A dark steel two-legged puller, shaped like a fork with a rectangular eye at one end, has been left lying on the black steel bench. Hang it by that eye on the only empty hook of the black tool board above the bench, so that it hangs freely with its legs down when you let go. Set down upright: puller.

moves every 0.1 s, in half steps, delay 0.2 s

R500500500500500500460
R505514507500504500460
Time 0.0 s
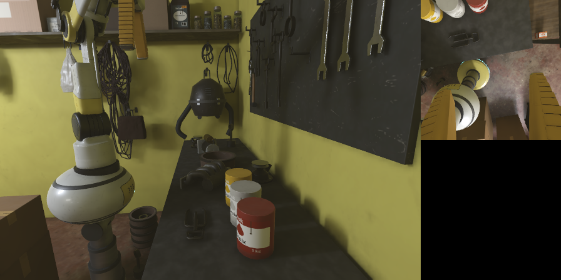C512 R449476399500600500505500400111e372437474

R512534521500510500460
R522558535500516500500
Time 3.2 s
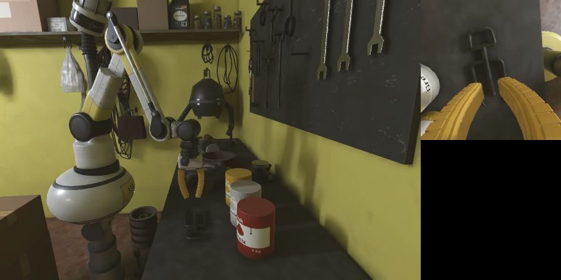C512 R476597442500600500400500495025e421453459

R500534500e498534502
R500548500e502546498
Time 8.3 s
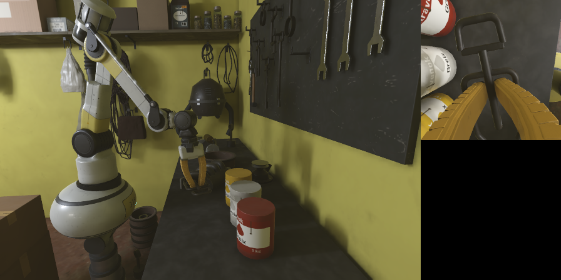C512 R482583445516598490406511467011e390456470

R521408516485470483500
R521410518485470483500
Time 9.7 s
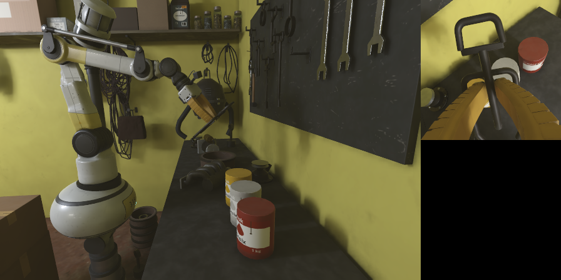C512 R500524460565575489467514406011e350456477

R534438523487470481500
R537440521487470481500
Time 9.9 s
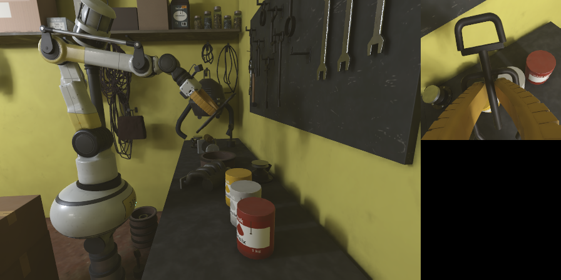C512 R504518463570571493479510403011e349456477

R533446520489474484500
R532454516490478486500
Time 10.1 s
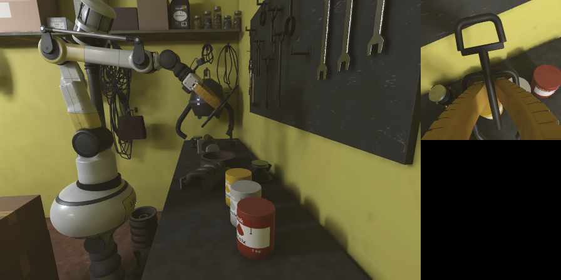C512 R508511465575566497491506401011e349456477

R524464511492484490500
R515476507495490493500
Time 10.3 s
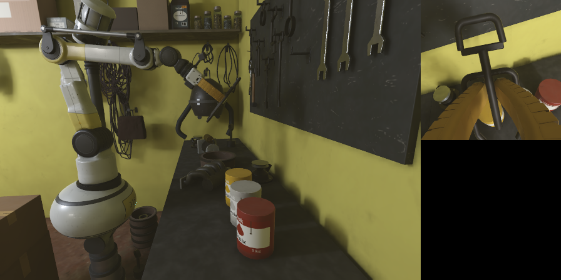C512 R512506467578563501500502400011e351456477

R507486503499494496500
hold
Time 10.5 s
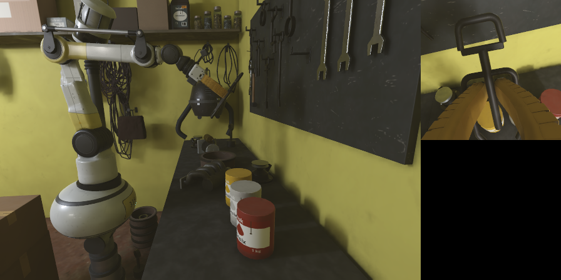C512 R513503468579561503504500400011e351456477

R500498500
hold
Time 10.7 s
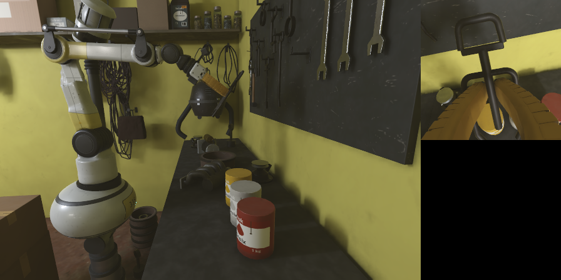C512 R514503468579561504505500400011e352455477

R502496502
R516482503500500502500
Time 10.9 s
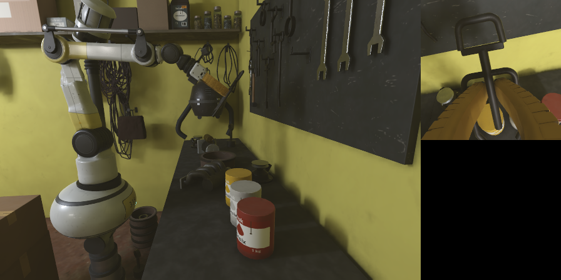C512 R514503468579561504505500400011e352455477

R536464503499500504500
R556446504499500506500
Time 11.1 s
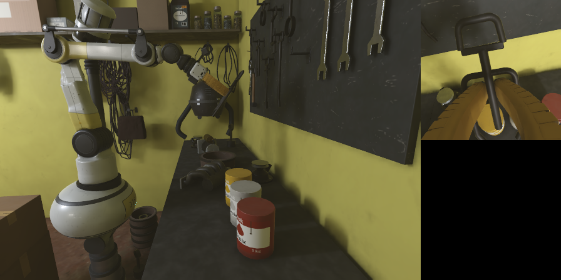C512 R515501468579561504505500400011e353455477

R566438506500500508500
R572434509500500510500
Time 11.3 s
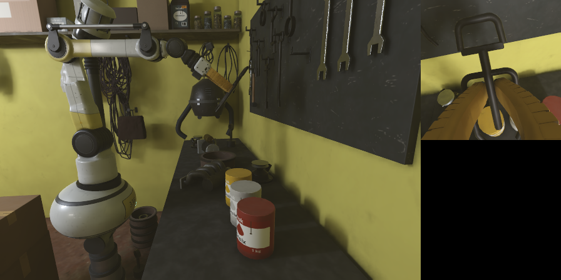C512 R521496468577563504505500400011e360454476

R578436508500500510500
R580442507498500510500
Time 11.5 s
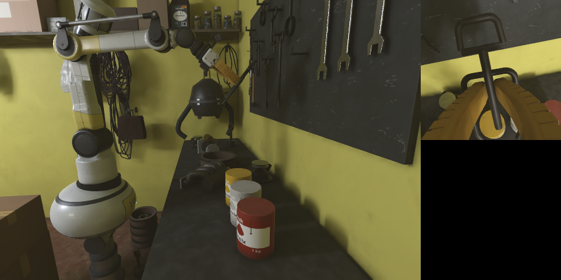C512 R529489469574567504505500400011e370453475

R578446506499500508500
R570458507499500506500
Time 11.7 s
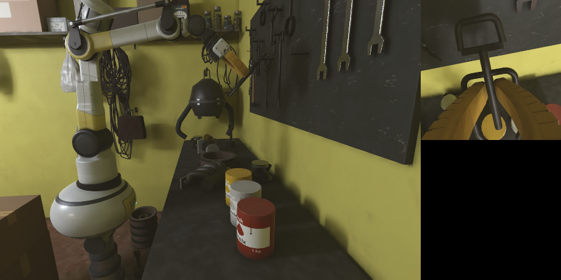C512 R538483470570571503505500400011e382454474

R558476507
R542486504500500498500
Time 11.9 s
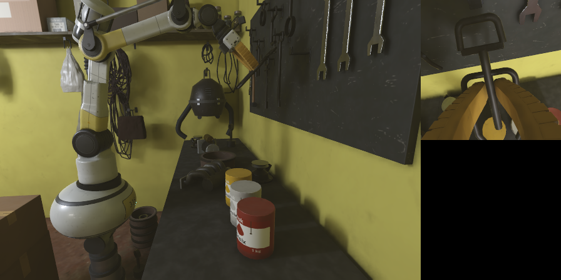C512 R546478471568574503505500400011e394456474

R526492501
R512496500
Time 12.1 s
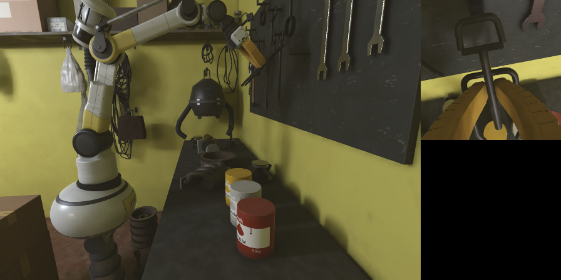C512 R551477471567574503505500400011e401458474

hold
hold
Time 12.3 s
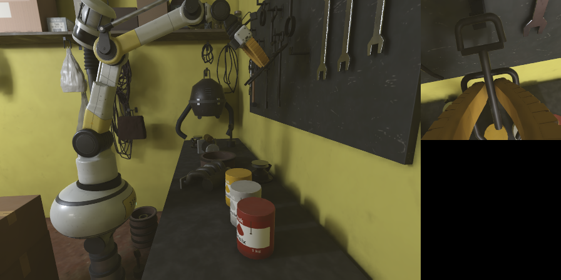C512 R553476471568574503505500400011e403459473

hold
hold
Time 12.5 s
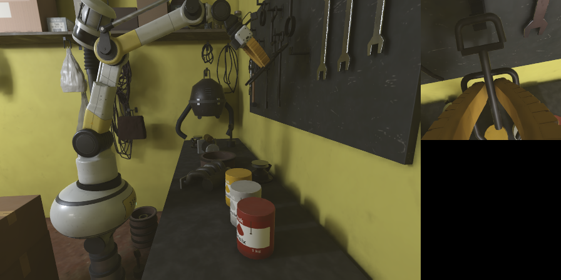C512 R552476471568573503505500400011e402459473

hold
R516486501499500504500
R530476502500500510500
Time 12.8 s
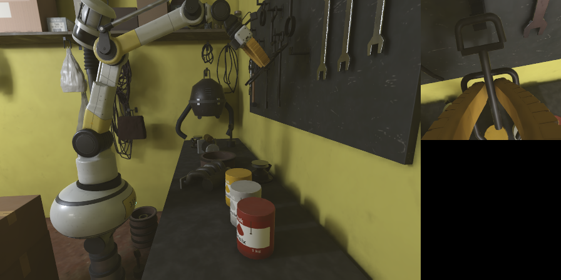C512 R552476471568573503505500400011e402459473

R534484502500500512500
R522498500500500508500
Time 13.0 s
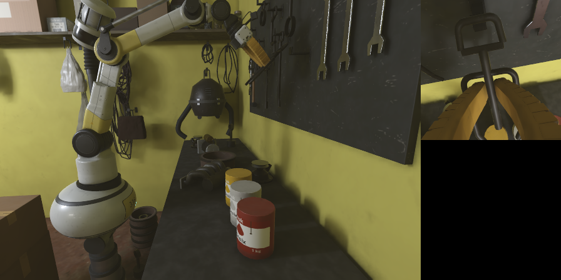C512 R554474471566575503505500400011e411462473

R508504501499500506500
R506508501499500504500
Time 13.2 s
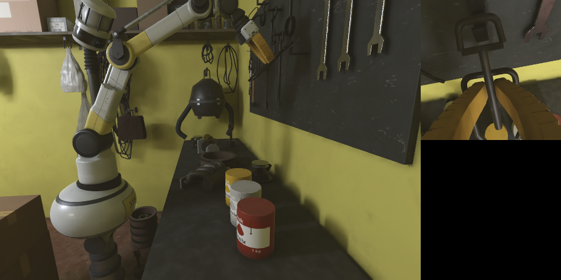C512 R558474471562578503505500400011e418466473

R508510501499500504500
R504510499499500504500
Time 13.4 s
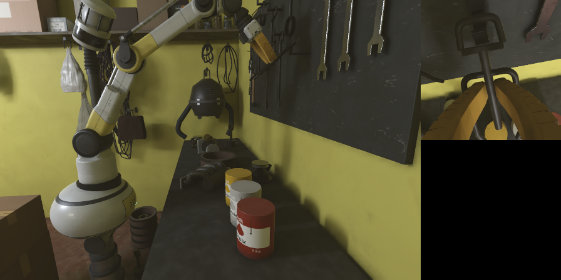C512 R559474471560580503505500400011e421468473

R500510500
R502512500501500496500
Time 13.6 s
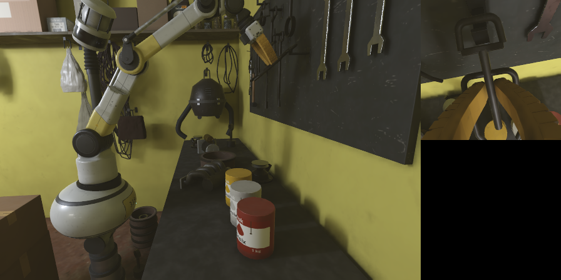C512 R560476471559581503505500400011e423469473

R510514500503500486500
R514516501502500476500
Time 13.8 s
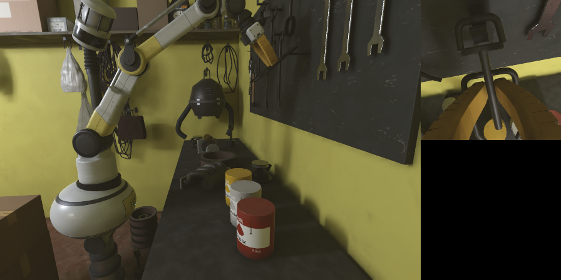C512 R560477471559581503505500400011e421468473

R516518501502500470500
R518518501502500468500
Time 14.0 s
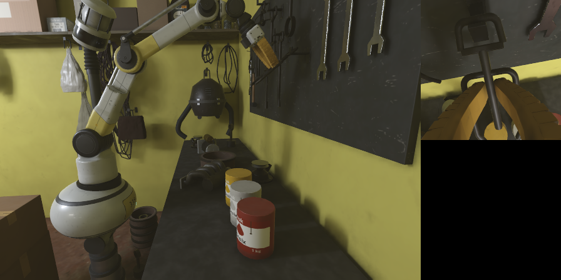C512 R562479471564577503505500400011e415464473

R522516502502500468500
R524516500502500468500
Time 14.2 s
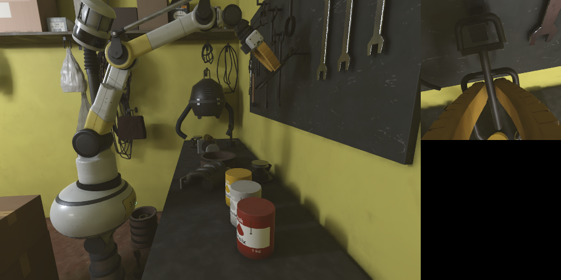C512 R564481472572569504505500400011e407461473

R528514501502500466500
R532512502501500464500
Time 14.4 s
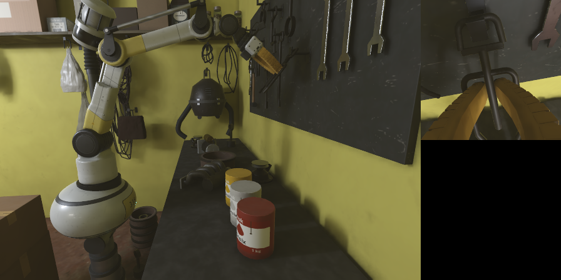C512 R566483472580560504505500400011e403459473

R536512503501500462500
R538512503503500462500
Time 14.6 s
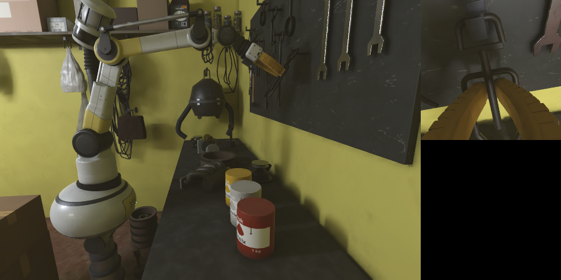C512 R570485472587548504505500400011e402458474

R540510503503500462500
R540510503503500464500
